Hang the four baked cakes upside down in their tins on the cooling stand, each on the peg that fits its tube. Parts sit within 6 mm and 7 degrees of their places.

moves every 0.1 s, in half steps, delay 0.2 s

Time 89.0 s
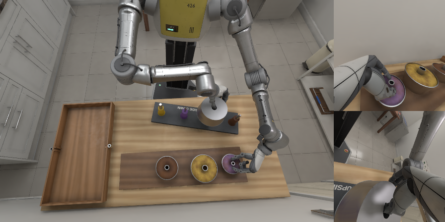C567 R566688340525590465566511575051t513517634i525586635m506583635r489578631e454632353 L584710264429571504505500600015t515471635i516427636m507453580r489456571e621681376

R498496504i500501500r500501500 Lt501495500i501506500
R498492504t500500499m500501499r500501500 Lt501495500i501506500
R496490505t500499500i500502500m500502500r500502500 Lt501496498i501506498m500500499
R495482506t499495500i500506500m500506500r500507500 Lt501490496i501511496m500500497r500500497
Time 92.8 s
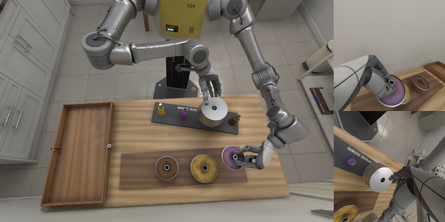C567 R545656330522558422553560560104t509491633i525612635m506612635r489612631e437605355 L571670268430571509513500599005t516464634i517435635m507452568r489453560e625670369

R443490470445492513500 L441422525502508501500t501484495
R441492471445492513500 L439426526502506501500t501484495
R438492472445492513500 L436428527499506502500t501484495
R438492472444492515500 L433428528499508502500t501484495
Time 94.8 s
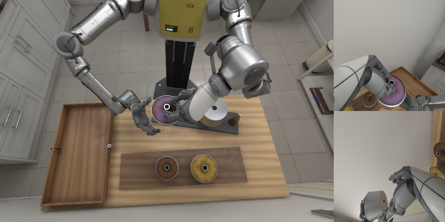C567 R480636302561422487517529406104t509491633i525612635m506612635r489612631e393624379 L498606299434571526536500593005t516464634i517435635m507452568r489453560e591639339

R490474502474496508500 L474496516t501484495
R500480504487498505500 L483498512t501484495
R505488504495500502500 Lt501484495
R505494503497500501500 L500498504t501484495
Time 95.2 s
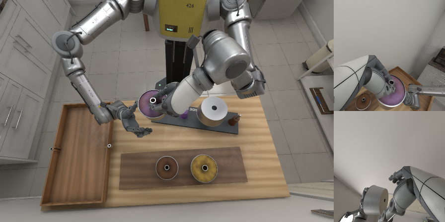C567 R474631302568428513521502402104t509491633i525612635m506612635r489612631e395621377 L488605303435571527539500592005t516464634i517435635m507452568r489453560e584638338

Lt501484495
Lt501484495
Lt501484495
Lt501484495
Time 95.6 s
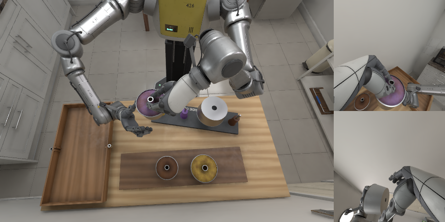C567 R475630302569429515521500402104t509491633i525612635m506612635r489612631e395621376 L487605304435571527539500592005t516464634i517435635m507452568r489453560e583638338

Lt501484495
Lt501484495
R505496504 L505498503t501484495
R505496503 L507500503t501484495
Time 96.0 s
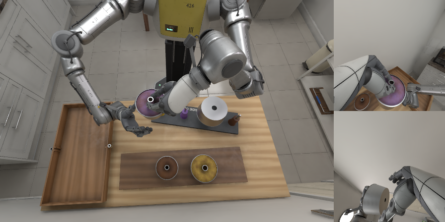C567 R475630302569429515521500402104t509491633i525612635m506612635r489612631e395621376 L487605304435571527539500592005t516464634i517435635m507452568r489453560e584638338

Lt501484495
Lt501484495
R503498504 Lt501484495
Lt501484495
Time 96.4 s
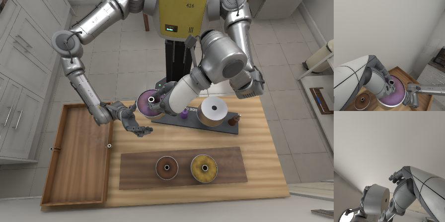C567 R475630302569429515521500402104t509491633i525612635m506612635r489612631e395621376 L487606304435571527539500592005t516464634i517435635m507452568r489453560e584638338

R505496504 Lt501484495
R511492505501500498500 Lt501484495
R520484505 Lt501484495
R530474508 L504496502t501484495
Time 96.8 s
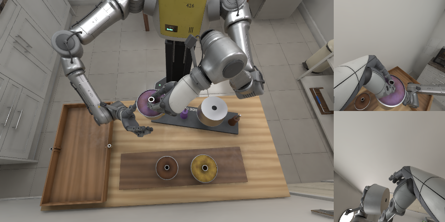C567 R476630302569429515521500402104t509491633i525612635m506612635r489612631e395621376 L487606304435571527539500592005t516464634i517435635m507452568r489453560e584638338

R533466509 Lt501484495
R533466509 Lt501484495
R530470508e511488490 Lt501484495e498498499
R523474507499500497500e512488488 Lt501484495
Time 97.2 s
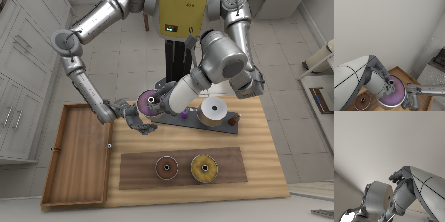C567 R481625303568428514521500402104t509491633i525612635m506612635r489612631e396619376 L488605304435571527539500592005t516464634i517435635m507452568r489453560e584638338

R517482506e508494493 Lt501484495
R511490505500500500500 Lt501484495
Lt501484495
R503498504 Lt501484495
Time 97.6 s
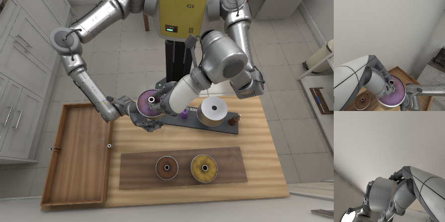C567 R485620304567428514521500402104t509491633i525612635m506612635r489612631e397617374 L488606304435571527539500592005t516464634i517435635m507452568r489453560e584638338

Lt501484495
Lt501484495
Lt501484495
Rt501505500i500496500m500497500r500497500 Lt501484495
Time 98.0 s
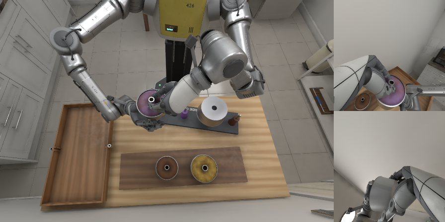C567 R486619304568428514521500402104t509491633i525612635m506612635r489612631e397616374 L488605304435571527539500592005t516464634i517435635m507452568r489453560e584638338

Rt501507500i500495500m500495500r500495500 Lt501484495
Rt501506500i500495500m500495500r500495500 Lt501484495
Rt501506500i500495500m500495500r500495500 Lt501484495
Rt501507500i500494500m500495500r500495500 Lt501484495
Rt501507500i500495500m500495500r500495500 Lt501484495
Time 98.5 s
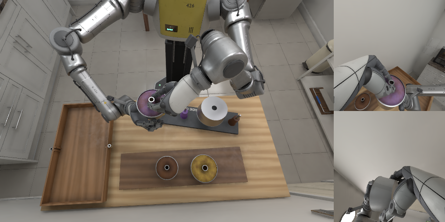C567 R486619304568428514521500402094t510497633i525606635m506608635r489608631e397616374 L488605304435571527539500592005t516464634i517435635m507452568r489453560e584638338

Rt500502500i500501500m500495500r500495500 Lt501484495
Rm500495500r500495500 Lt501484495
Rm500495500r500495500 Lt501485495
Rt501508501i500495501m500499500 Lt501485495
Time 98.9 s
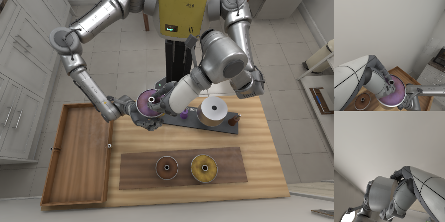C567 R486619304568428514521500402085t511502633i525604635m506602635r489602631e397616374 L488605304435571527539500592005t516464634i517435635m507452568r489453560e584638338

Rt501523500i499487501m500496500r500498500 Lt501484495
Rt502536497i499480501m500492500 Lt501485495
Rt503540495i499477501m500488499 Lt501485495i503516494
Rt503539495r500499500 Lt501485495
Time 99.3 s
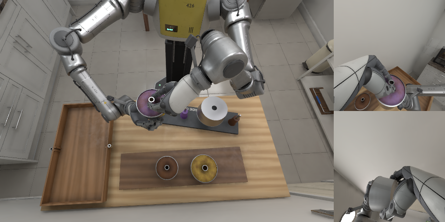C567 R486619304568428514521500402083t511503634i525604635m506601635r489597631e397616374 L488605304435571527539500592005t516464634i517435635m507452568r489453560e584638338

Rt502538495i498476501m500487499 Lt501485495
Rt502538494 Lt501485495
Rt502538494 Lt501485496
Rt502538494 Lt500492498i501509498
Rt502538495 Lt500499500i500501500
Rt502538495 L503496504t500501500i500499500
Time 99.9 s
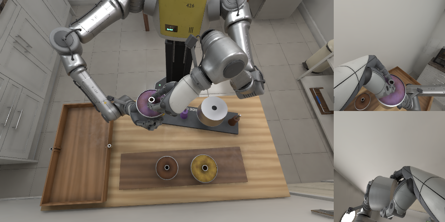C567 R486619304568428515521500402081t511505634i526604635m506600635r489596631e397616374 L488605303435571527539500592005t516464634i517435635m507452568r489453560e584638338

R502498501t502538495 L505494503
R503504504t502538495 L514490498t500501499i500500499
R505512504504500500500t502538495i498475500 L529478490498498499500t500501500
R508520506511498496500t502538495 L548476479495496497500t499504500i500496500
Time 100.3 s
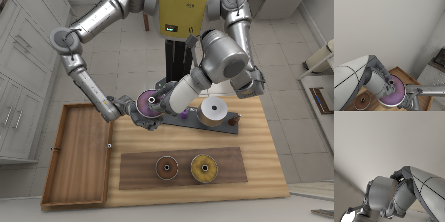C567 R486619304568428515521500402081t511505634i526604635m506600635r489596631e397617374 L488605303435571527539500592008t516466634i517432636m507452568r489453560e584638338

R513530511523496493500t502538495 L567482468491492496500t499508500i500492500m500502504r500502505
R520538518537494489500t502538494 L577498460489488495500t498510500i499489500m500501508r500503507
R526540524547494485500t502538495 L576518457487484494500m500501509r500503507e543520512
R531540528557492483500t502538495e491514509 L572536457486482493500m499500507r500501506
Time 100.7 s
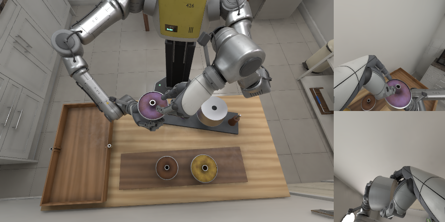C567 R487624305566425509522508403081t511505634i526604635m506600635r489596631e397619375 L497601298435573523536503593013t515469634i517429635m507452569r489454561e590635338

R534538532559490484500t502538495e492504507 L569546458484484492500m499500504
R534536534561488485500t502538495 L564554460486484491500t500501500r500500503
R536532535560488487500t502538495 L561560461488486492500m500500502
R534530534560488487500t502537495 L558562462487488494500
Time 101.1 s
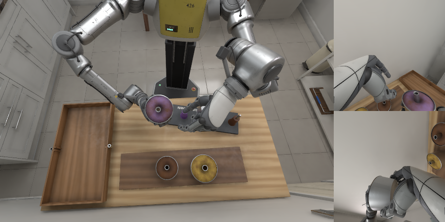C567 R493633309557420481531542415081t511505634i526604635m506600635r489596631e394622377 L513608288437577507525511596023t514477634i516421635m507453578r489456570e600640342

R536528535561488489500t502537495e496484503 L556564463489488495500
R537524538560488491500t502537495e501474498 L554566462491490496500
R535522537560490491500t502537495e502470496 L553568463493492497500
R534524534562490492500t502537495e503466495 L552572465495494497500
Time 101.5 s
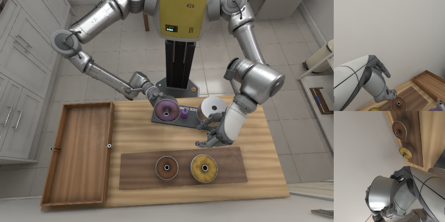C567 R500641315553431450542572445081t511505634i526604635m506600635r489596631e392622379 L526622279441580495516518597024t514477634i516421635m507454580r489456571e609649348

R534520534563490495500t502537495e505456494 L552572465
R534520534563492495500t502537495e511452490 L550572464
R534522534563492495500t502537495e518444486 L550574464500500500500
R533524534563494495500t502537495e520442485 L549576464502504501500
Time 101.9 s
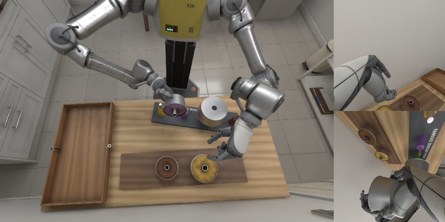C567 R507648321554457428549586486081t511506634i526604635m506600635r489596631e392614378 L538638270443581489513521597024t514477634i516421635m507454580r489456571e615658354

R532522531562496496500t502537495e528444484 L548574465504506502500
R530526530563496497500t502537495e529450485 L546578469505506503500
R527526526565496498500t502537495e527452486 L544580468507508503500
R525528526563498497500t502537495e533456483 L540582468509512504500
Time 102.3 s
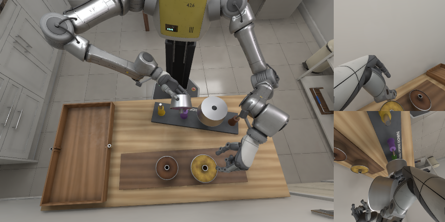C567 R514655328557492418551581528081t511506634i526604635m506600635r489596631e397602375 L548654262442581493515520597024t514477634i516421635m507454580r489456571e619663359

R524532523563500497500t502537495e536464480 L536584471511514505500
R520536518565502498500t502537495 L530584475513514504500
R517538515565502498500t501537495 L523588480513514504500
R511538510563502497500t501537495 L511582487513516504500
